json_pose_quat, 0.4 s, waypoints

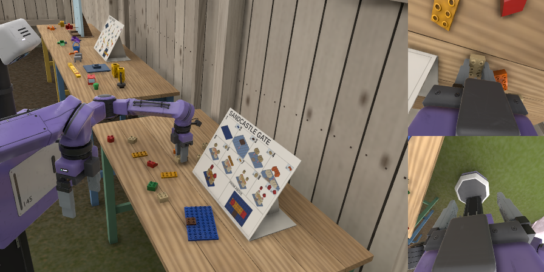R 341 -109 1011, 0 0 -100, 0 -100 0, 94. L 366 544 766, 1 0 -100, -76 65 -1, 30. Base. Camera 779 -699 1551, -22 86 -46, 96 28 6
{"right": {"position": [0.341, -0.109, 1.011], "rotation": [0.000, 1.000, 0.000, 0.000], "gripper": 0.094}, "left": {"position": [0.366, 0.544, 0.766], "rotation": [0.001, -0.421, 0.907, -0.003], "gripper": 0.030}, "base": [0.000, 0.000, 0.000]}

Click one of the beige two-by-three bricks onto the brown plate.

{"left": {"position": [0.398, 0.485, 0.800], "rotation": [0.002, -0.508, 0.862, -0.002], "gripper": 0.020}}
